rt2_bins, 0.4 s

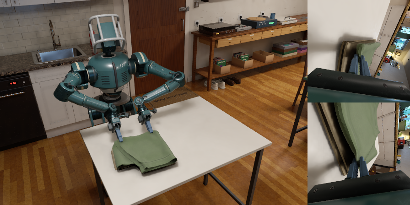R 482 -103 863, 81 -1 -58, 58 -1 81, 8. L 485 87 864, 82 -2 -57, 57 -1 82, 7. Base. Camera 1616 -401 1722, -80 36 -47, 43 90 -3

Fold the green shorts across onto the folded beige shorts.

0 123 128 126 128 128 128 241 124 128 126 128 128 128 243 128 128 128
